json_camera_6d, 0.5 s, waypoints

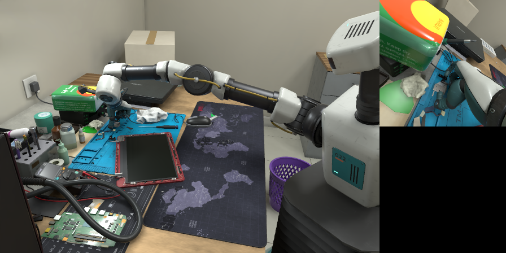R -293 -8 1166, -14 86 50, 17 -48 86, 29, tips 17 17 107, 17 77 108, 6 44 64, -10 41 57, -22 42 52. Camera 560, 3 -88 -47
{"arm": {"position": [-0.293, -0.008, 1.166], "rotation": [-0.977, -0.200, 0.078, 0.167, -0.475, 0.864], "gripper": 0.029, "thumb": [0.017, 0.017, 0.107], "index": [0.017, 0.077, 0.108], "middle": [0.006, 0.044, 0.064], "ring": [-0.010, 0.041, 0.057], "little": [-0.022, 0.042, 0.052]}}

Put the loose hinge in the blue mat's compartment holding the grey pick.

{"arm": {"position": [-0.294, -0.007, 1.167], "rotation": [-0.976, -0.201, 0.079, 0.167, -0.475, 0.864], "gripper": 0.032, "thumb": [0.016, 0.014, 0.109], "index": [0.016, 0.080, 0.111], "middle": [0.006, 0.044, 0.064], "ring": [-0.010, 0.042, 0.057], "little": [-0.022, 0.042, 0.052]}}
